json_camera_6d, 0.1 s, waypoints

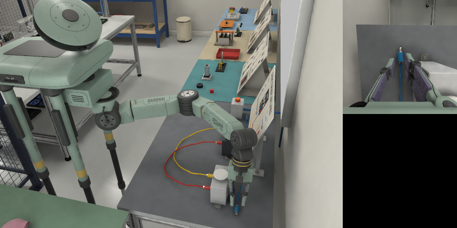R 245 314 1075, 0 94 34, -96 -10 28, 25. Base. Camera 918, -7 -83 -55
{"arm": {"position": [0.245, 0.314, 1.075], "rotation": [-0.296, 0.329, -0.897, -0.955, -0.099, 0.279], "gripper": 0.025}, "base": [0.000, 0.000, 0.000]}

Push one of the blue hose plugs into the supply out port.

{"arm": {"position": [0.247, 0.327, 1.086], "rotation": [-0.298, 0.334, -0.894, -0.955, -0.104, 0.279], "gripper": 0.025}, "base": [0.000, 0.000, -0.001]}
